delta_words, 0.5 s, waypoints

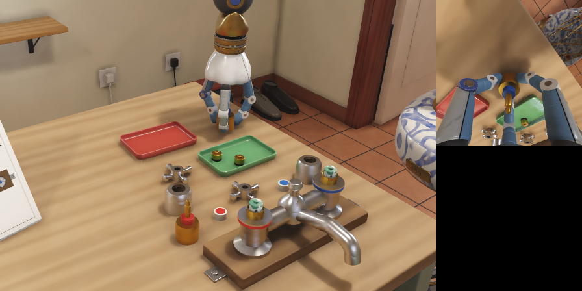R 38 534 1030, -1 100 0, 80 0 -60, 29, tips 0 -22 147, 20 11 146, -19 11 146. Camera 556, 2 50 87, 100 -4 0

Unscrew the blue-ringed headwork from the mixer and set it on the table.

R down 5 away 1 tipaway 0 close 15t500512495i487492494m513491494
